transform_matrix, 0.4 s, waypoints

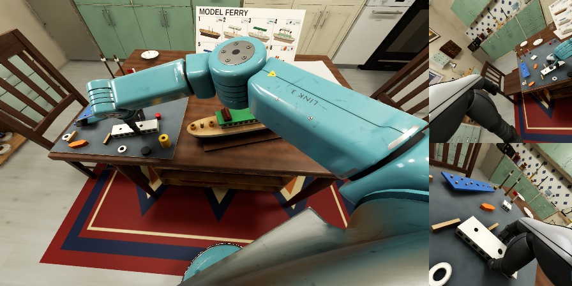R 648 50 30, 0 0 -100, 97 -23 0, 38, tips 15 20 124, 23 73 125, 6 73 125. L 417 380 400, 0 0 -100, -100 0 0, 96, tips 15 12 123, 21 -106 124, 4 -106 125. Base. Head -26 54. Camera 203 -32 438, 52 -25 -81, -43 -90 0
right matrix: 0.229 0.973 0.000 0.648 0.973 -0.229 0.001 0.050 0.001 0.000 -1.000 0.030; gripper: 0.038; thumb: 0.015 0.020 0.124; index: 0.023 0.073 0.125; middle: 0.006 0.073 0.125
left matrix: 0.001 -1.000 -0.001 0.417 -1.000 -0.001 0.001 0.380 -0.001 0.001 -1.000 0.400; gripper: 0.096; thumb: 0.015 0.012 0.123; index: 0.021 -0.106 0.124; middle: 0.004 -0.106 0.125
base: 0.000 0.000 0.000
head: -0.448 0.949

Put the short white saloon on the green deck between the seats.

right matrix: -0.224 0.975 0.004 0.633 0.975 0.224 0.000 0.017 -0.001 0.003 -1.000 0.116; gripper: 0.023; thumb: 0.018 0.052 0.114; index: 0.022 0.056 0.120; middle: 0.006 0.057 0.119
left matrix: 0.001 -1.000 -0.001 0.416 -1.000 -0.001 0.001 0.380 -0.001 0.001 -1.000 0.400
head: -0.446 0.950
